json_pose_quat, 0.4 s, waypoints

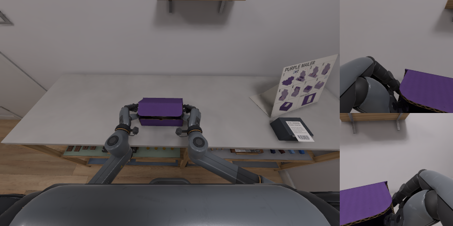R 479 -71 919, 71 45 -54, 69 -60 41, 9, tips 21 34 125, 25 67 128, 6 53 124, -13 56 121. L 484 165 920, 70 -47 -54, -70 -57 -42, 10, tips 20 -34 124, 25 -66 128, 6 -54 124, -14 -58 121. Base. Head 0 55. Camera 120 0 1407, 58 0 -82, 0 -100 0
{"right": {"position": [0.479, -0.071, 0.919], "rotation": [0.015, -0.753, -0.449, -0.481], "gripper": 0.009, "thumb": [0.021, 0.034, 0.125], "index": [0.025, 0.067, 0.128], "middle": [0.006, 0.053, 0.124], "ring": [-0.013, 0.056, 0.121]}, "left": {"position": [0.484, 0.165, 0.920], "rotation": [0.016, 0.746, -0.461, 0.479], "gripper": 0.010, "thumb": [0.020, -0.034, 0.124], "index": [0.025, -0.066, 0.128], "middle": [0.006, -0.054, 0.124], "ring": [-0.014, -0.058, 0.121]}, "base": [0.000, 0.000, 0.000], "head": [0.000, 0.959]}

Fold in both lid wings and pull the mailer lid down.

{"right": {"position": [0.480, -0.068, 0.913], "rotation": [0.018, -0.748, -0.462, -0.476], "gripper": 0.000, "thumb": [0.018, 0.042, 0.122], "index": [0.024, 0.052, 0.124], "middle": [0.006, 0.053, 0.123]}, "left": {"position": [0.484, 0.162, 0.914], "rotation": [0.023, 0.740, -0.475, 0.476], "gripper": 0.000, "thumb": [0.017, -0.044, 0.121], "index": [0.024, -0.049, 0.123], "middle": [0.006, -0.053, 0.124]}}
